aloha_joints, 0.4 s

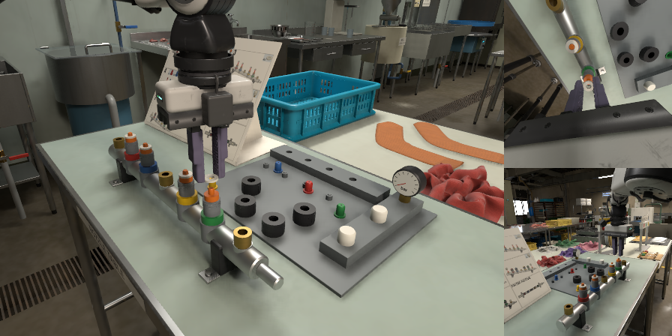R joints -66 103 84 140 76 84 -143, 545 -31 142, -1 1 -100, 93 -36 -1, 19. Torso joints 680. Base. Camera 262 -335 351, 70 56 -45, 63 -78 1
[-1.143, 1.799, 1.461, 2.441, 1.334, 1.474, -2.499, 0.17, 0.680, 0.000, 0.000, 0.000]

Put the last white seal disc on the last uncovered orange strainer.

[-1.142, 1.793, 1.480, 2.445, 1.350, 1.466, -2.502, 0.12, 0.680, 0.000, 0.000, 0.000]
